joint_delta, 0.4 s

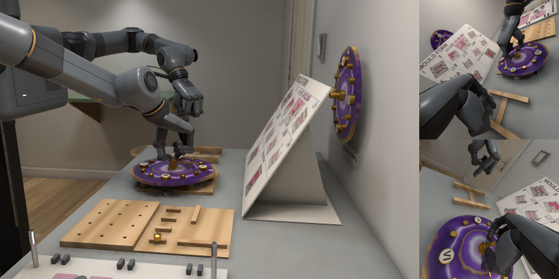R joints 86 71 -99 123 68 -30 29, 532 -77 49, 0 -1 -100, 61 79 0, 8, tips 17 29 107, 25 63 109, 6 44 75, -13 41 66. L joints 67 87 -71 115 -90 43 -172, 507 156 101, 0 0 -100, -80 60 0, 0, tips 23 -44 81, 24 -48 124, 6 -44 75, -13 -40 67. Torso joints 627. Base. Camera 765 -876 313, -17 95 -25, 98 18 0

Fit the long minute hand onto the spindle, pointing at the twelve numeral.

R494497499497490502505493t500504500i499492500m500500500r500500500 Lt500500500i500501500m500500500r500500500
